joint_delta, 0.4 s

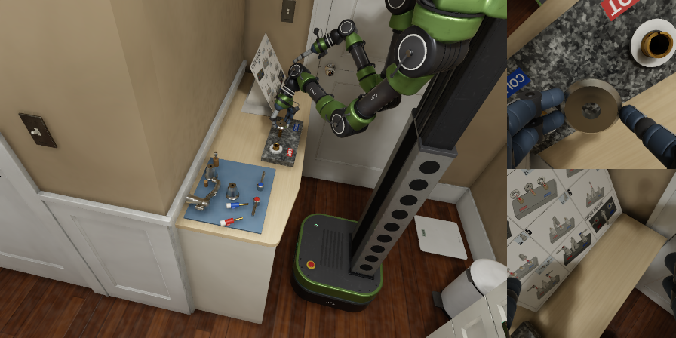R joints 51 -15 138 44 -88 82, 391 -467 287, 46 -45 -77, -71 -71 0, 126, tips 0 -75 146, 12 74 147, -12 74 147. L joints -52 22 75 -40 -102 -85, 445 -136 117, -1 -1 -100, 65 76 -1, 50, tips 0 34 145, 12 -33 146, -12 -32 146. Torso joints 783. Base. Camera 333 1028 988, 13 -69 -71, -97 -24 5

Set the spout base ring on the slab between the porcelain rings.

Ri500500500m500500500 L499501458506531528485t500495499i500504499m500503500 B500500500
